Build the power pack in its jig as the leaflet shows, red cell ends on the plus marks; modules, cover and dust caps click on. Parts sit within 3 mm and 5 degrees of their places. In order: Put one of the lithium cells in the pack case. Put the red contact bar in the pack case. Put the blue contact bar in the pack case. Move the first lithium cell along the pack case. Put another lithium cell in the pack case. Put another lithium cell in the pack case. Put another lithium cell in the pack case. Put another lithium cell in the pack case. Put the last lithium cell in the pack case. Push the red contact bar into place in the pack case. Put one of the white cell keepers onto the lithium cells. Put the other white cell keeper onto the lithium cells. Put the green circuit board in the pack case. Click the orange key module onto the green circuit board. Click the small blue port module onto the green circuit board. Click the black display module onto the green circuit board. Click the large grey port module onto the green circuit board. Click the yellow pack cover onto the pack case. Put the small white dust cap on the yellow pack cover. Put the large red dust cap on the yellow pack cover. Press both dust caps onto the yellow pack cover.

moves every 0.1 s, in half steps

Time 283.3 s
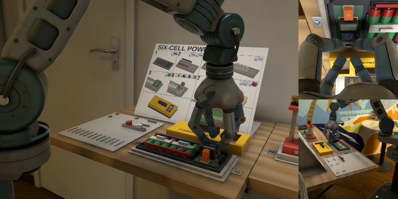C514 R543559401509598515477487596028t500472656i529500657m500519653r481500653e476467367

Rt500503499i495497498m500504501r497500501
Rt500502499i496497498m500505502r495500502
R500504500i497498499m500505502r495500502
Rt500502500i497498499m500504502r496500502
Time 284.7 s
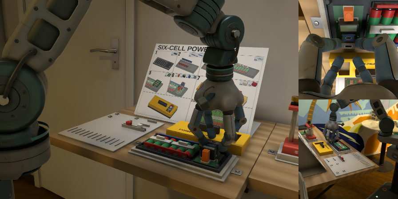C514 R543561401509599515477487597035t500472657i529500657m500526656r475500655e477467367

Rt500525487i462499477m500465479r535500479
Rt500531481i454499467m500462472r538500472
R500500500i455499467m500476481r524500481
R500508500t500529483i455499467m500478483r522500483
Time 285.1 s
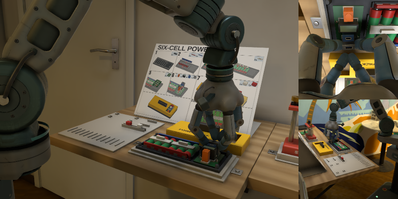C514 R543561401509598515477487597014t500475655i527500656m500509648r492500647e477467367

R500518500499498502500t500528484i455499467
R500522500i455499467
R500524500
R500522500
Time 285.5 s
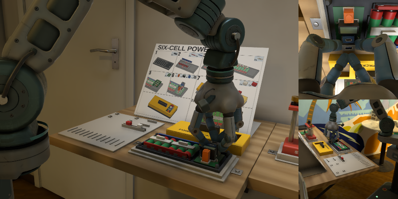C514 R543562401508599515476488596015t500475655i527500656m500509648r492500647e478468367

R500520500
R500508500
R500496500
R499492502
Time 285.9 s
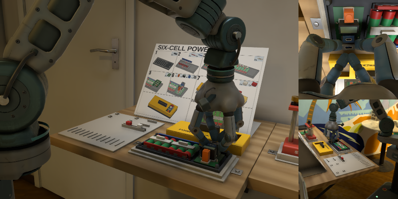C514 R543561401507599514476488596015t500475655i527500656m500509648r492500647e477468367

R500490500
R500492500
hold
hold
hold
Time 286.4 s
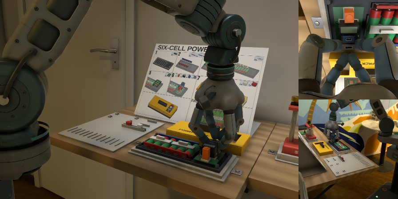C514 R543560401508599515476487596015t500475655i527500656m500509648r492500647e477467367

R500504500
R499508502t500522488i464500478m500483488r517500488
Rt500508496i487500494m500494496r506500496
R501502502t500499500i501500500m500501500r499500500
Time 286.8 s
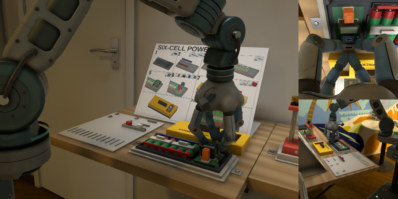C514 R543561401508599515476487596016t500474655i528500656m500509648r491500648e477467367

R501498502t500497500i503500500m500503500r497500500
R501498502t500500499i499500499m500500499r500500499
R501498502t500499499i500500499m500501499r499500499
R501498502t500494501i505500500m500510503r490500503
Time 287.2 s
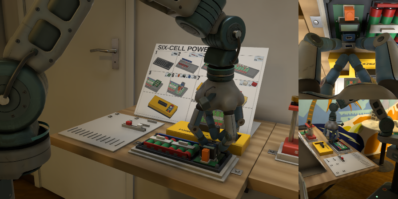C514 R544561401508599515476487596022t500471655i531500656m500512648r488500648e477467367

R501498502t500489502i509500500m500518506r481500506
Rt500490502i508500501m500520507r480500507
Rt500496502i503500501m500516506r484500506
Rt500500501m500510504r490500504
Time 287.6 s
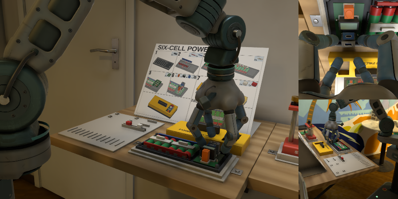C514 R544560402508599515476487596050t500460657i539500657m500530655r470500654e477468368

Rt500501500m500506502r494500502
Rr496500501
Rm500502500
hold
R500496500m500501500
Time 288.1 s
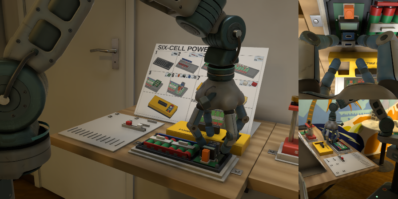C514 R544560402508599515476487596058t500461657i539500658m500538657r462500657e477468368

R500476500500502500500
R499456504498508499500t500505500i495500500m500495500r505500500
R498454520498532501500
R499466537494558505500t500505500i495500500m500495500r505500500
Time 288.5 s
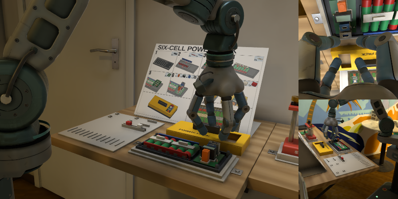C514 R544553404509599512492488599049t500466657i535500658m500534657r466500657e475466369

R499482550494576506500t500505500i495500500m500495500r505500500
R498496554494586506500t500501500i499500500m500499500r501500500
R496500553496588507500t500507497i488500496m500488496r512500496
R498500554495588509500t500502500i498500500m500498500r502500500
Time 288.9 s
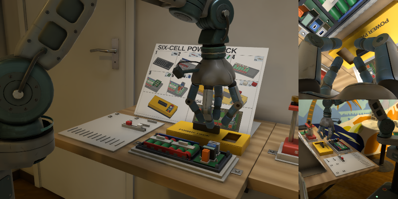C514 R543551415508600503552493585036t500471656i527500656m500527656r473500656e475468381

R499500552497588510500t500507498i489500496m500490496r510500496
R499502550500584508500t500508497i487500495m500488495r512500495
R499502544500574506500t500505498i492500497m500492497r508500497
R499502537500564506500t500496502i505500502m500504502r496500502
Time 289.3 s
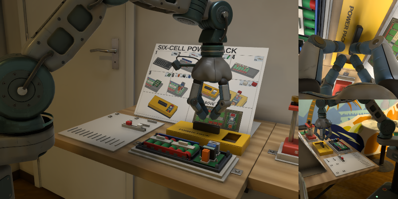C514 R543551425502600499591498542021t500478654i518500653m500518652r482500652e478473391

R500508529501548504500t500491504i513500505m500513505r487500505
R501514519501534502500i512500504m500512504
R499510510502518501500t500496501
hold
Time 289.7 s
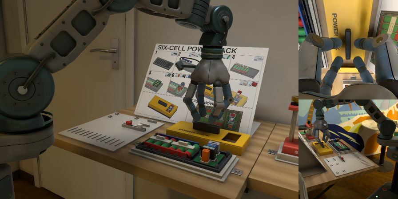C514 R543553429500600499598500521042t500469658i530500657m500530657r470500657e480476395

hold
hold
R500516500r499500500
R500532500
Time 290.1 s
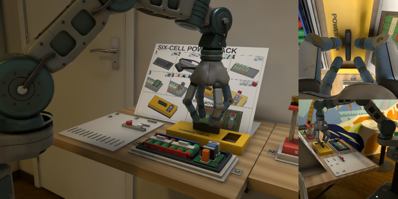C514 R542555428500600499598500522043t500469658i531500657m500531657r469500657e480476395

R500536500
R500528500
R500514500
hold
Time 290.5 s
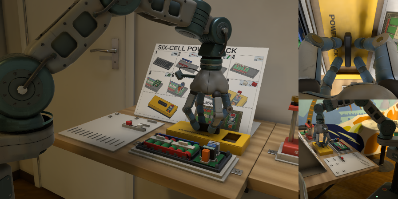C514 R543560429500600500598500522043t500469658i531500657m500531657r469500657e481477396

hold
Rt500505500i496500500m500496500r504500500
hold
Rt500505500i496500500r504500500
Rt500505500i496500500m500496500r504500500
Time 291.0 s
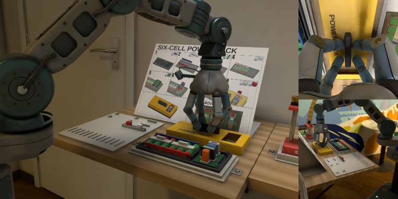C514 R543560429500600500598500522033t500474658i527500657m500527657r473500657e481477396

Rt500505500i496500500r504500500
Rt500505500i496500500m500496500r504500500
Rt500505499i496500500m500496500r504500500
Rt500506499i496500500m500496500r504500500
Rt500500499i501500500m500496500r504500500
Rt500499500i501500500m500501500r504500500
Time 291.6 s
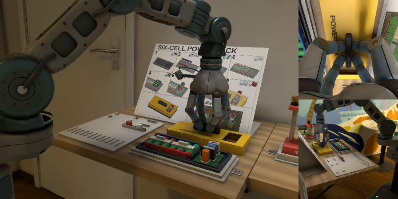C514 R543560429500600500598500522024t500479658i523500658m500522658r479500658e481477396

Rt500502499i498500499m500499499r501500499
Rt500512495i483500493m500486493r513500493
Rt500520490i471500484m500472485r526500485
Rt500524486i464500477m500465478r533500478
hold
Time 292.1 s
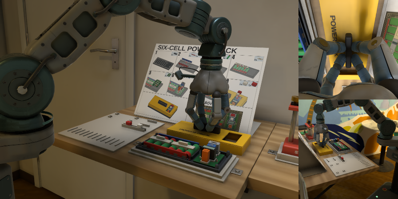C514 R543560429500600500598500522018t500482656i520500657m500520656r482500656e481477396

hold
R499482498
R495462494e494486484
R486444483e483474474
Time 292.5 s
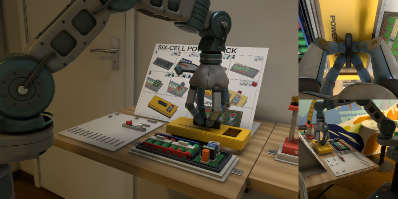C514 R542555428501600499598500522018t500483656i520500657m500520656r482500656e480476394

R474436467e468462469
R456446447
R442464430
R442482424502500501500
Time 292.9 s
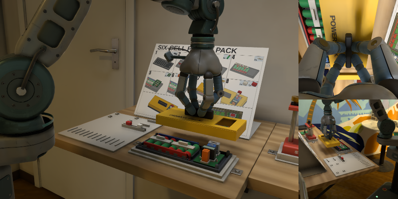C514 R534546418501600500598499522018t500483656i520500657m500520656r482500656e470466385

R446494429
R453502440499498502500
R461504450
R469508464
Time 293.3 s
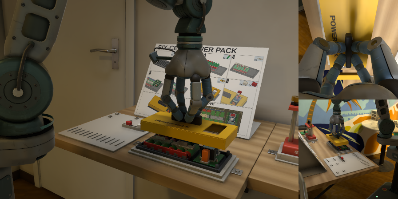C514 R523546404501600501597499523018t500483656i520500657m500520656r482500656e460460376

R478510475
R490506486
hold
hold
R500500500
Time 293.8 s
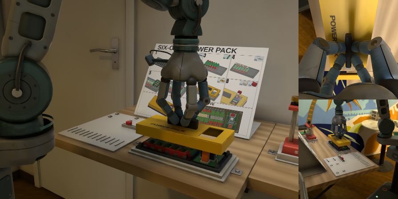C514 R521547401501600500597499523018t500483656i520500657m500520656r482500656e458459374

R500502500
R500518500
R500536500
R498540499
